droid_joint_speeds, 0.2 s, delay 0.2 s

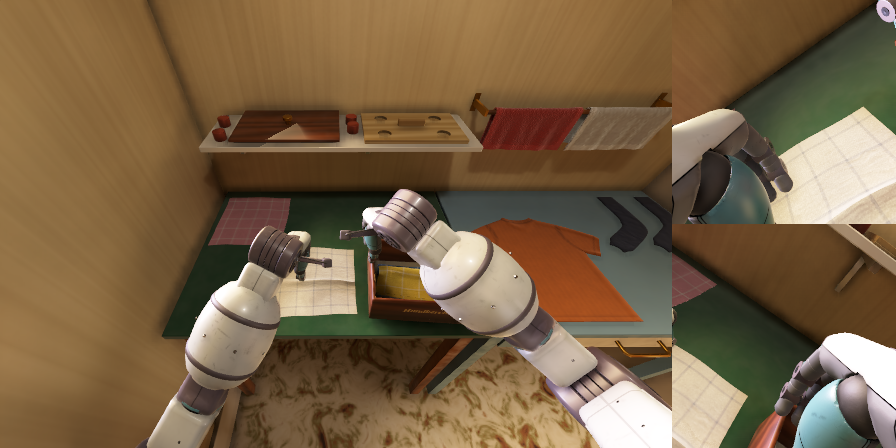R joints 51 32 -41 127 18 -98 50, 616 -95 151, 1 0 -100, 100 1 1, 37, tips 22 29 153, 30 87 155, 6 87 155. L joints 31 14 -23 121 1 -91 26, 619 96 61, 1 1 -100, -100 0 -1, 37, tips 22 -29 154, 30 -87 155, 6 -87 155. Torso joints 494. Base. Head 0 46. Camera 188 -1 682, 70 0 -72, 0 -100 0

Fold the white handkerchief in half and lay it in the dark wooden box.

[-0.03, -0.15, -0.21, -0.15, -0.22, 0.09, 0.10, 0.69, 0.000, 0.000, 0.000, 0.000, 0.000, 0.000, 0.000, 0.000, 0.000, -0.09, 0.13, 0.15, 0.03, 0.14, 0.09, -0.06, 0.69, 0.000, 0.000, 0.000, 0.000, 0.000, 0.000, 0.000, 0.000, 0.000, 0.000, 0.000, 0.000, 0.00, 0.00, 0.00]
